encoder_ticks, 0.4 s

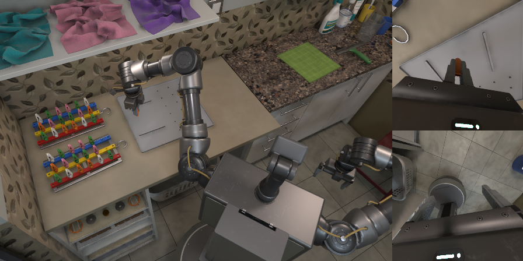R joints 113 40 -95 138 -84 19 -172, 387 -244 882, 0 0 -100, 0 -100 0, 110. L joints 131 23 89 106 62 31 -121, 255 666 926, 0 0 -100, 96 28 0, 11. Torso joints 572. Base. Camera -390 67 1977, 53 23 -81, 47 -88 6
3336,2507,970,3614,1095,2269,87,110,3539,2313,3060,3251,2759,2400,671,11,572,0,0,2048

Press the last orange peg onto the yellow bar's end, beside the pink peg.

3335,2506,969,3615,1095,2269,88,110,3597,2372,2963,3315,2727,2396,706,0,573,0,0,2048
